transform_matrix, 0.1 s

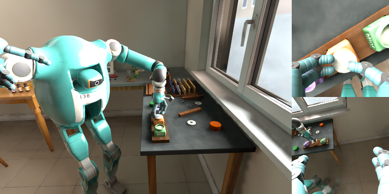R 319 -265 427, 57 52 -64, 59 -80 -13, 126, tips 0 -75 146, 12 74 147, -12 74 147. L 405 228 60, 1 -5 -100, 10 -99 5, 23, tips 0 22 129, 12 -18 130, -12 -17 130. Base. Camera 851 -380 523, -60 68 -41, 76 64 -5
right matrix: 0.576 0.588 0.569 0.319 0.304 -0.799 0.518 -0.265 0.759 -0.125 -0.639 0.427; gripper: 0.126; thumb: 0.000 -0.075 0.146; index: 0.012 0.074 0.147; middle: -0.012 0.074 0.147
left matrix: 0.995 0.100 0.011 0.405 0.100 -0.994 -0.052 0.228 0.006 0.053 -0.999 0.060; gripper: 0.023; thumb: 0.000 0.022 0.129; index: 0.012 -0.018 0.130; middle: -0.012 -0.017 0.130
base: 0.000 0.000 0.000

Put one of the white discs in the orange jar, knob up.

left matrix: 0.994 0.108 0.012 0.405 0.109 -0.993 -0.052 0.228 0.006 0.053 -0.999 0.060; gripper: 0.026; thumb: 0.000 0.024 0.129; index: 0.012 -0.020 0.130; middle: -0.012 -0.019 0.130
